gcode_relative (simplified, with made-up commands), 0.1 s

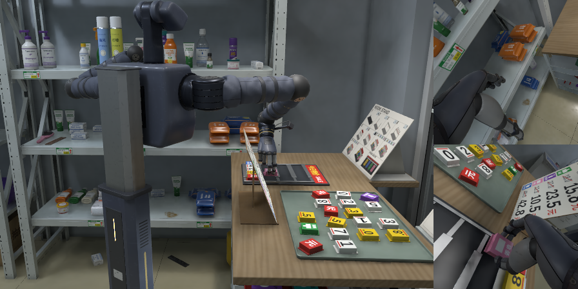R 437 -266 58, 0 0 -100, -84 -55 0, 38, tips 15 19 124, 24 72 125, 6 72 125, -10 42 56, -22 41 51. L 384 325 329, 0 0 -100, -100 0 0, 96, tips 15 12 123, 21 -106 124, 4 -106 125, -12 -107 122, -28 -104 102. Base. Camera -928 -968 571, 79 56 -26, 58 -81 0

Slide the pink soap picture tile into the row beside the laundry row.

T1 G91 G1 X-0.5 Y0.8 Z-8.2 A-1.2 B-0.7 C0.0 S23.6
